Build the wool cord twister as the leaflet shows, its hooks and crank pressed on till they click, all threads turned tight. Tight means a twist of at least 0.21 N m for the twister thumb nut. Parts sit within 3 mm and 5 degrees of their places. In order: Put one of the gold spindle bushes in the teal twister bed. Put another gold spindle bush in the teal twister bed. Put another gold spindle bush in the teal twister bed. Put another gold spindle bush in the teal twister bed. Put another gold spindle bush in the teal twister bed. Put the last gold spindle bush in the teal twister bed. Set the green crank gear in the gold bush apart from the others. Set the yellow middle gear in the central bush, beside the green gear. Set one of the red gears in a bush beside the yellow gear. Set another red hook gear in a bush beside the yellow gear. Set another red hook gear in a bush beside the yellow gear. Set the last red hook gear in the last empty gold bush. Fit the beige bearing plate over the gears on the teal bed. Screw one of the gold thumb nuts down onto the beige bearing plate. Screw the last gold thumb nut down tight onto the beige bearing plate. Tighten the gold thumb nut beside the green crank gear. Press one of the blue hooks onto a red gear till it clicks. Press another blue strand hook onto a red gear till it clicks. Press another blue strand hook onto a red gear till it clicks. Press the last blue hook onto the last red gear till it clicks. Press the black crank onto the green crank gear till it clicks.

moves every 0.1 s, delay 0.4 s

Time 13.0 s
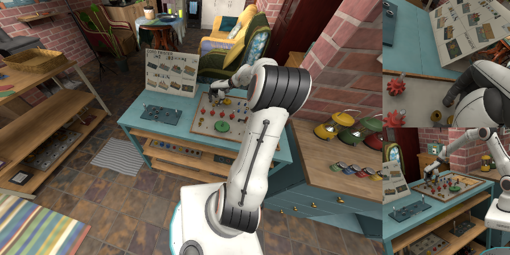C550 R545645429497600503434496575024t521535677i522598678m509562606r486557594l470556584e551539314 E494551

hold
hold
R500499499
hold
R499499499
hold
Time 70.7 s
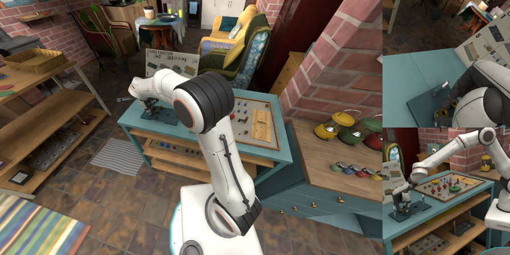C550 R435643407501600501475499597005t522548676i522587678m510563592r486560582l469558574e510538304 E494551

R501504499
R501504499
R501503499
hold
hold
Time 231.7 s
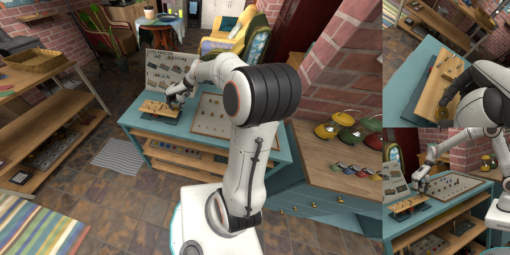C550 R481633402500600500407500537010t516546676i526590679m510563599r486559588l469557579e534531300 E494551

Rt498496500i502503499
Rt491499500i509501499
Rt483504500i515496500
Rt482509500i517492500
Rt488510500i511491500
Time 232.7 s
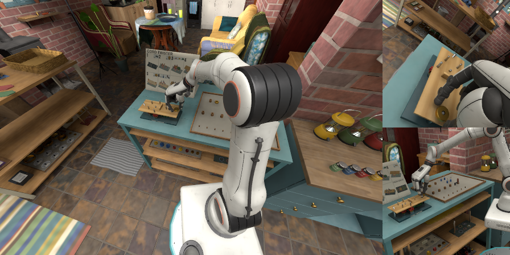C550 R481633402500600500407500537003t501550677i542584678m510563599r486559588l469557579e534531300 E494551

Rt509503499i494496498
Rt510503499i493497498
Rt512503498i492496497
Rt512504498i492495497
Rt512505498i492494498
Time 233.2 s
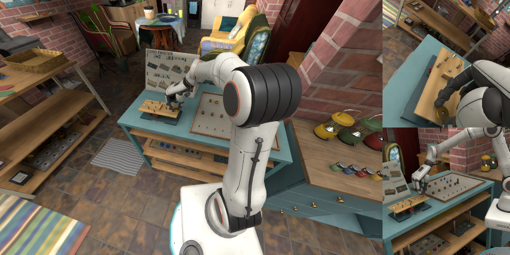C550 R481633402500600500407500537002t505551677i537584679m510563599r486559588l469557579e534531300 E494551

R501499499t511507498i493493498
Rt509508498
Rt504498500i498501500
Rt502495500i500504500
Rt500495500
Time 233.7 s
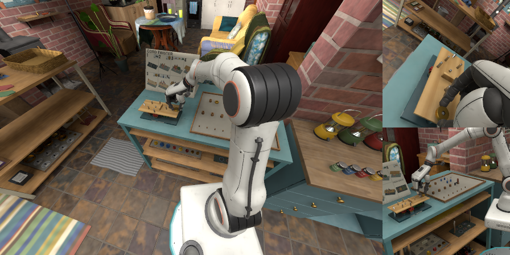C550 R481633402500600500407500537010t518545676i524590679m510563599r486559588l469557579e534531300 E494551

Rt494497500i506502500
Rt486502500i512498500
Rt482507500i517493500
Rt484510500i514491500
Rt494510499i506491499
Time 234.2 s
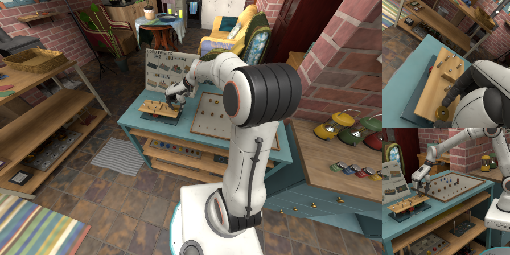C550 R481633402500600500407500537017t520540677i524594679m510563599r486559588l469557579e534531300 E494551

Rt502510499i498491498
Rt508510499i495490498
Rt508505500i495494499
Rt508504500
Rt509503500i495496498
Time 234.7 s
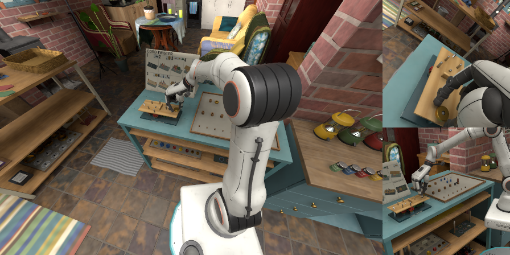C550 R481633402500600500407500537000t502552676i540582678m510563599r486559588l469557579e534531300 E494551

Rt510503499i494496497
Rt511503499i493497498
Rt512504498i492496497
Rt513505498i492495498
Rt512506498i493493498
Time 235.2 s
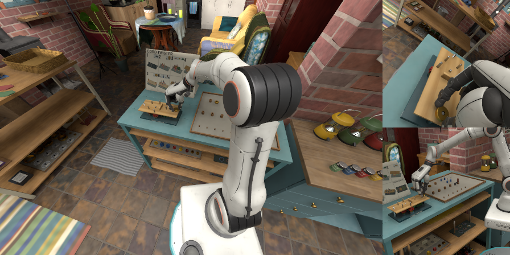C550 R481633402500600500407500537004t507549677i535585679m510563599r486559588l469557579e534531300 E494551

Rt510507498i494492498
Rt505499500i496500500
Rt503496500i498503500
Rt502495500i500504500
Rt497496499i504503499
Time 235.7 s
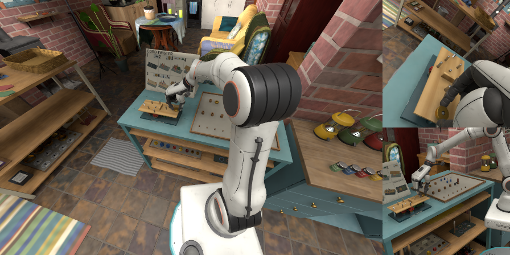C550 R481633402500600500407500537011t519545677i522590679m510563599r486559588l469557579e534531300 E494551

Rt489500500i510500500
Rt483506500i516495500
Rt483510500i516491500
Rt490510499i509491499
Rt499509500i501491499
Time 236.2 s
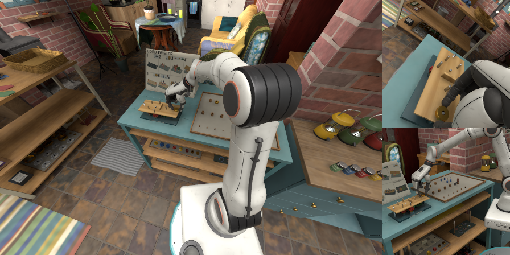C550 R481633402500600500407500537018t517540676i526594679m510563599r486559588l469557579e534531300 E494551

R501500499t506509499i496491498
Rt508509499i495491498
Rt508505500i496495499
Rt508503500i496495499
Rt508503500i495496498
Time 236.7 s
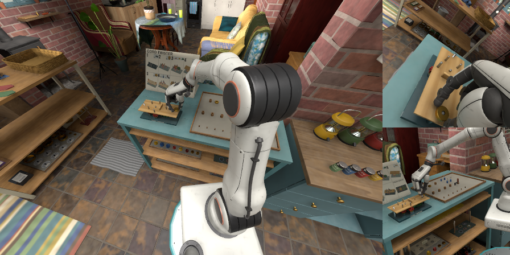C550 R481633402500600500407500537000t503552676i540582678m510563599r486559588l469557579e534531300 E494551

Rt509503499i495496498
Rt509503499i494496498
Rt510504499i494495498
R501499499t510505499i495495498
Ri495494498
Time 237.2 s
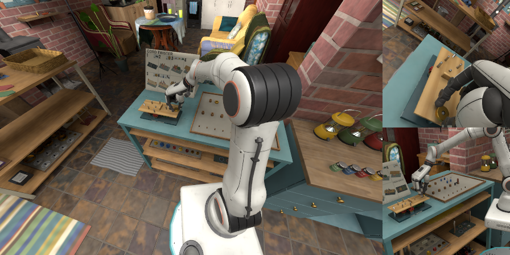C550 R481633402500600500407500537002t506550677i536585679m510563599r486559588l469557579e534531300 E494551

Rt508506498
Rt501497500i499502500
Rt500495499i502504499
Rt498496500
Rt494499500i505501500
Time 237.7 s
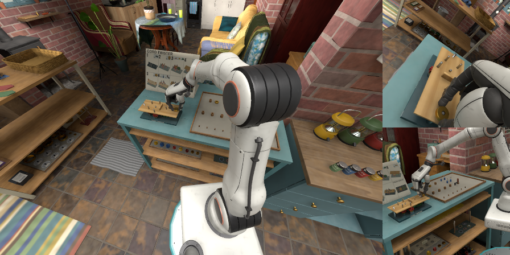C550 R481633402500600500407500537009t513546677i529589679m510563599r486559588l469557579e534531300 E494551

Rt491503500i509497500
Rt489507500i510493500
Rt492508500i507492500
Rt498508500i501493500
Rt505509500i497492499
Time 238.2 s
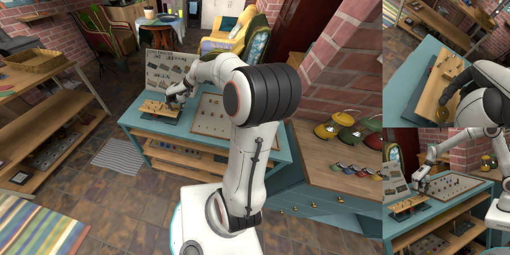C550 R481633402500600500407500537014t508543677i535592679m510563599r486559588l469557579e534531300 E494551

Rt508509499i494491498
Rt508505500i496494498
hold
Rt507504500i497494498
hold
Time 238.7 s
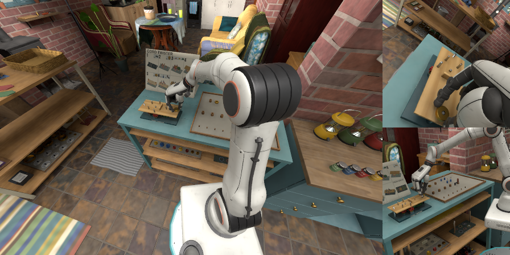C550 R481633402500600500407500537000t503553677i539582679m510563599r486559588l469557579e534531300 E494551

Ri497495498
Rt507504499
Ri497495498
Rt507504499
Ri497494498
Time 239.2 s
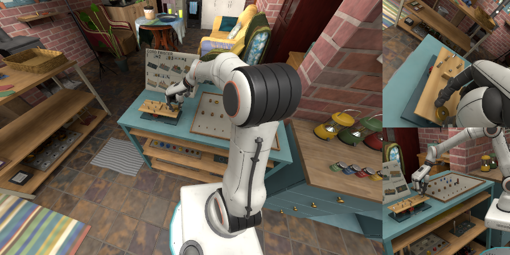C550 R481633402500600500407500537000t504552677i537583679m510563599r486559588l469557579e534531300 E494551

Rt505506499i498493498
Rt501502500i500497499
Rt497497500i503502500
Rt497496500i502504500
R501499499t502494500i498506500
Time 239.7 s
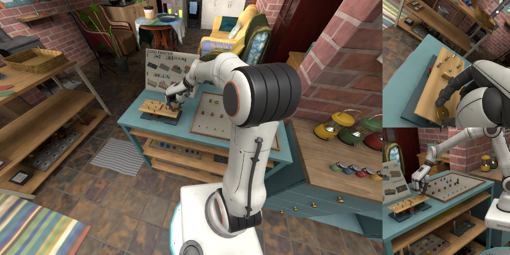C550 R481633402500600500407500537002t506550676i536585679m510563599r486559588l469557579e534531300 E494551

Rt509492500i491507500
Rt515493500i486507500
Rt515495500i487504500
Rt498501500i502499500m500500501r500499501l500500501
Rt501499501i499499500m499499505r500498504l500500502
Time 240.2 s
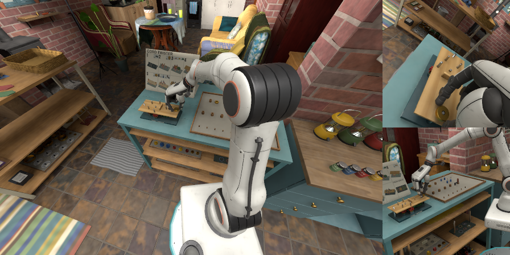C550 R481633402500600500407500537013t509543676i533592679m510563599r486559588l469557579e534531300 E494551

Rt503499500i496500499m499499507r500498505l500500502
Rt507505500i493499499r500499505l501498505
Rt504507500i497495500
Rt501505500i499495500l501499503
Rt501500500i500494500
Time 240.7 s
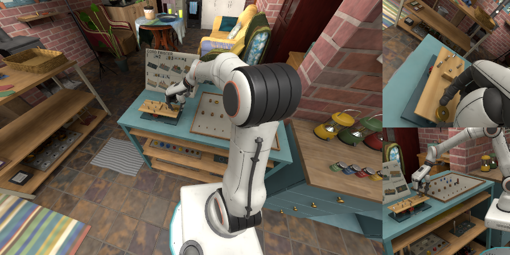C550 R481633402500600500407500537017t518540677i525594679m509562603r486557591l469557581e534531300 E494551

Rt500504499i500496499m500500499r500500499l501500499
Rt501508498i501493498m500500496r500500496l501501497
Rt501509497i501493497m500499495l501501496
Rt501510498i501491498m500500495r500500496l501501496
Rm500500495r500500496l501501496
Ri501491498m500500496r500500496
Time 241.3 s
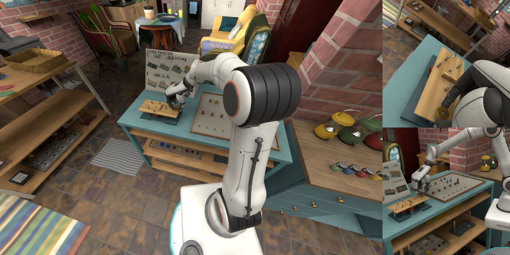C550 R481633402500600500407500537011t521544677i522591679m509562604r486557593l470556583e534531300 E494551

Rm500500496r500500496l500500497
Rm500500496r499501496l500500497
hold
Rm500500496r500501496l500501497
Rm500500496r500501496l500501497
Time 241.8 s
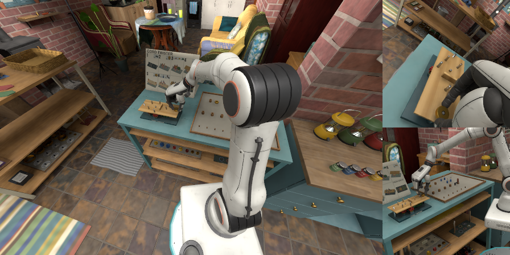C550 R481633402500600500407500537010t521545677i522591678m509562597r486557587l470557578e534531300 E494551

hold
Rm500501497r499502498l500501498
hold
hold
Rm500501500r500502499
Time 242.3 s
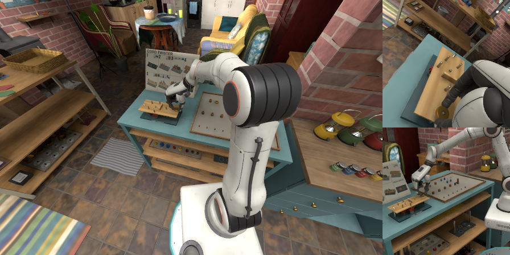C550 R481633402500600500407500537010t521545677i522591678m509562591r486558581l469558573e534531300 E494551

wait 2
Rt500503499i500497499m500499502r500499502l500500501
Rt500496500i500504500m500499503r500498503l500499503
Rt498495500i502504500m500499504r500498504
Rt491498500i508502500m500500504r500499503l501499503
Rt485503500i515497500m500500503r500500503
Rt482508500i517492500m500500503l501500502
Rt488510500i512491500r500500502l501500502
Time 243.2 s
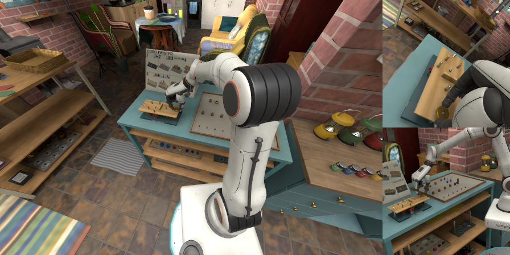C550 R481633402500600500407500537013t521543677i522593678m509563591r486559582l469558574e534531300 E494551

Rt496510500i503491500m500500502r500499502
Rt505510499i497491498
Rt508510499i494491498m500500501l500500501
Rt508505500i495494499m500500501r500500501
Rt509504500i496495499
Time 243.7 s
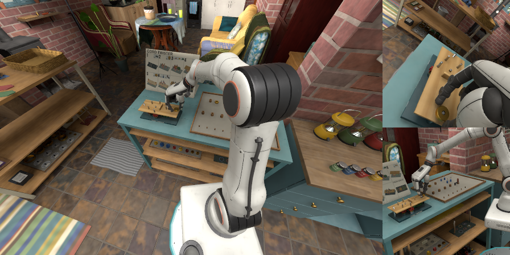C550 R481633402500600500407500537004t501549677i541586679m509563596r486559586l469558577e534531300 E494551

Rt510504500i495496498m500500501
Rt511504499i494496498r500500501l501500501
Rt512504498i493496497
Rt512505498i492495497
Rt512506497i492494497
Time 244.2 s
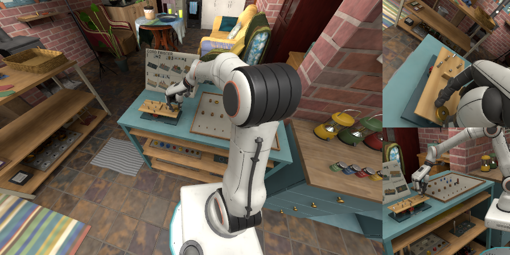C550 R481633402500600500407500537000t504551678i537584679m509563598r486558587l469557578e534531300 E494551

Rt512507498i493493498m500500501
Ri495492498
Rt505499500i497501500
Rt502496500i499504500
Rt500495500i500504500
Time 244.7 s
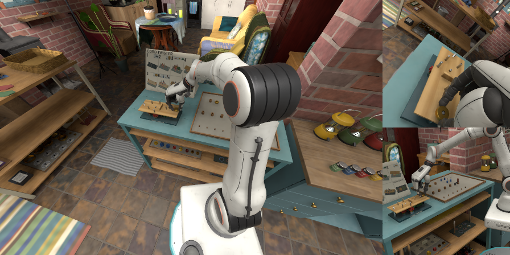C550 R481633402500600500407500537009t515546677i526590679m509563598r486558588l470557579e534531300 E494551

Rt494497500i505503500
Rt487502500i512499500
Rt483507500i517494500
Rt485510500i515491500
Rt493510499i507491499
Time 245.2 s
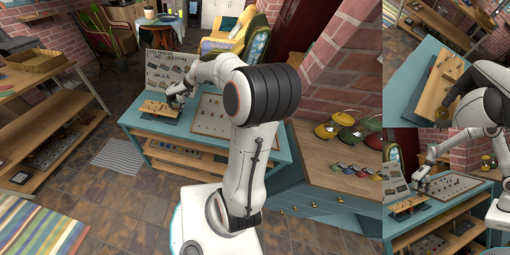C550 R481633402500600500407500537017t519541677i523595679m509563599r486558588l470557579e534531300 E494551

Rt502510499i499491498
Rt507510499i494490498
Rt509506500i495493499
Ri496495499
Rt509504500i496496498
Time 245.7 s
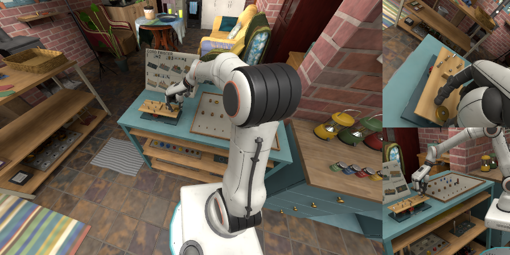C550 R481633402500600500407500537000t501552677i541584678m509563599r486558588l470557579e534531300 E494551

Rt510504499i495496498
Rt511503499i493496498
Rt512504498i492496498
Rt513505498i492495498
Rt512507498i492494498
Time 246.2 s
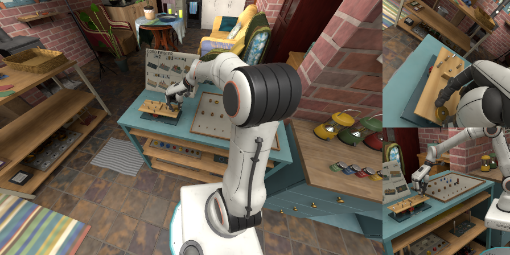C550 R481633402500600500407500537001t505552677i537585679m509563599r486558588l470557579e534531300 E494551

Rt511508498
Rt506500500i496501500
Rt503497499i498503499
Rt502496499i499505499
Rt498497499i503503499
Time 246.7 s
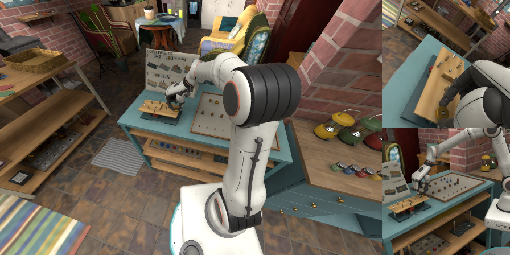C550 R481633402500600500407500537010t517545678i524590679m509563599r486558588l470557579e534531300 E494551

Rt490500500i509500500
Rt483505500i515495500
Rt482509500i516492500
Rt489510500i510491500
Rt499510500i502491500
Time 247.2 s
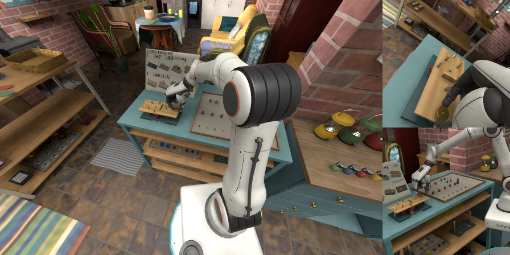C550 R481633402500600500407500537016t519541677i524595678m509563599r486558588l470557579e534531300 E494551

Rt506510500i496491499
Rt509509499i495491498
Rt509505500i496495498
Rt509504499i496495498
Rt510503499i495496498
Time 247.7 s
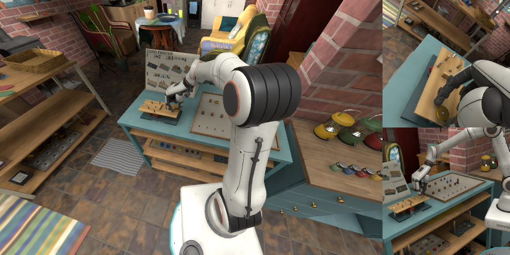C550 R481633402500600500407500537000t501553677i540583678m509563599r486558588l470557579e534531300 E494551

Rt511503499i494496498
Rt512504499i492496498
Rt513505499i492496498
Rt513506498i492494498
Rt511507498i493493498
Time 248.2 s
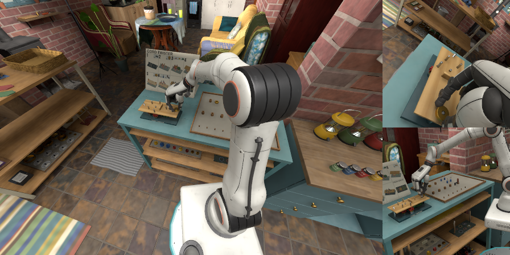C550 R481633402500600500407500537003t507550677i535586679m509563599r486558588l470557579e534531300 E494551

Rt509508497
Rt504499499i497502499
Rt502496499i499504499
Rt500496500i501504500
Rt494498500i507502500
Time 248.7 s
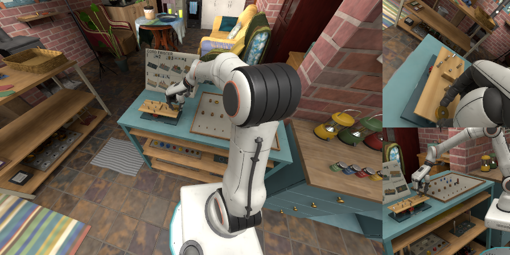C550 R481633402500600500407500537010t518545678i523591679m509563599r486558588l470557579e534531300 E494551

Rt486503500i513498500
Rt482508500i517493500
Rt486510500i513491500
Rt495509500i505491500
Rt504510500i498491499
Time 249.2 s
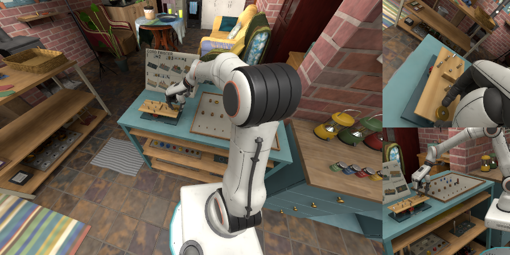C550 R481633402500600500407500537015t514542677i529594678m509563599r486558588l470557579e534531300 E494551

Rt508510499i495490498
Rt508506500i495494498
Rt508504499
Rt509503500i495496498
Rt510504499i494496498
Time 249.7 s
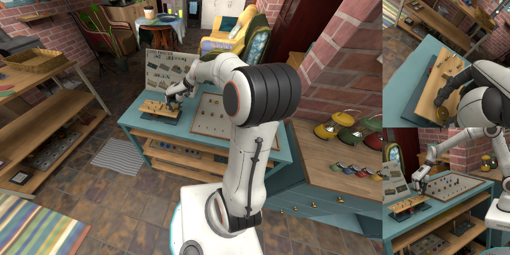C550 R481633402500600500407500537000t503553677i540583678m509563599r486558588l470557579e534531300 E494551

Rt512504499i493496498
Rt512504498i492496498
Rt513505498i492495498
Rt512507498i493494498
R501499499t511508498i495493498
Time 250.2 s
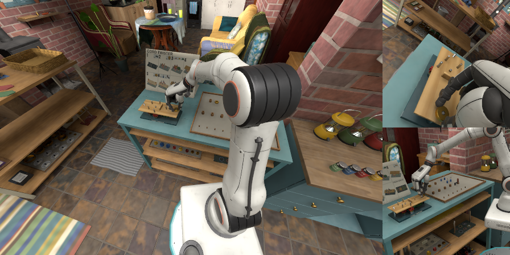C550 R481633402500600500407500537004t508549677i533587679m509563599r486558588l470557579e534531300 E494551

Rt505500499i496501499
Rt502497499i498504499
Rt501496500i500505500
Rt496497500i504503500
Rt489501500i511499500
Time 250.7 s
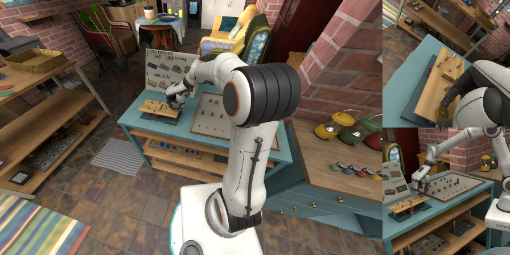C550 R481633402500600500407500537011t519545678i523591679m509563599r486558588l470557579e534531300 E494551

Rt483506500i516494500
Rt483509500i515491500
Rt491509500i508491500
Rt500510499i500491499
Rt507510499i495491498
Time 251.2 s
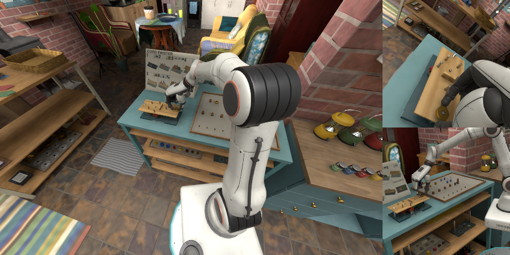C550 R481633402500600500407500537015t513542677i530594678m509563599r486558588l470557579e534531300 E494551

Rt508509499i495491498
Rt508505500i496495499
Rt509504500i496495498
Rt510503500i494496498
Rt511503499i493496498
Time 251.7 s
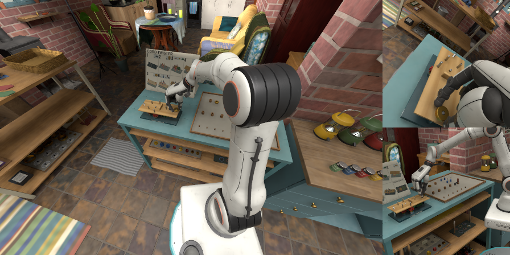C550 R481633402500600500407500537000t503554677i538583678m509563599r486558588l470557579e534531300 E494551

Rt512504498i492496497
Rt513505498i492495498
Rt513506498i493494498
Rt511508498i494493498
Rt509509498
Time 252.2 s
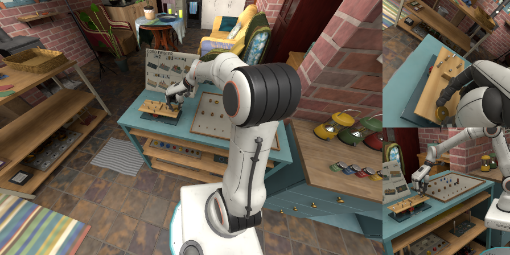C550 R481633402500600500407500537006t509548677i531588679m509563599r486558588l470557579e534531300 E494551

Rt504498499i498502499
Rt502496500i500505500
Rt499496500i502504500
Rt492499500i508501500
Rt484504500i514496500
